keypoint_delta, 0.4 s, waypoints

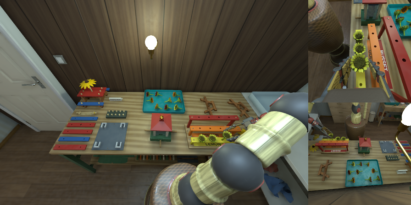R 514 747 370, -56 83 1, 1 -1 100, 57. Base. Camera 927, 0 74 67, 100 0 0

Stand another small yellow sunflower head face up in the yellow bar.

R500510500499500505499498496 B500500500
